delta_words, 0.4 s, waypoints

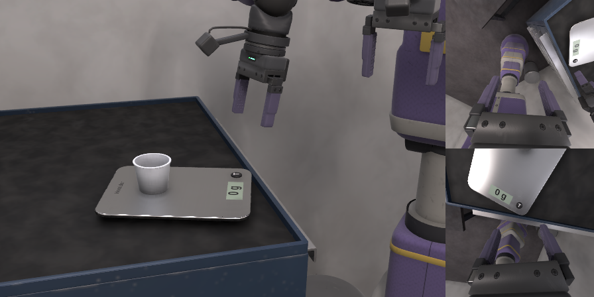R 47 282 852, -17 98 -10, -54 -1 84, 68. L 219 177 700, 0 100 0, -86 0 51, 68. Camera 401, 0 37 93, 100 0 0

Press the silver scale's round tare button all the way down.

done
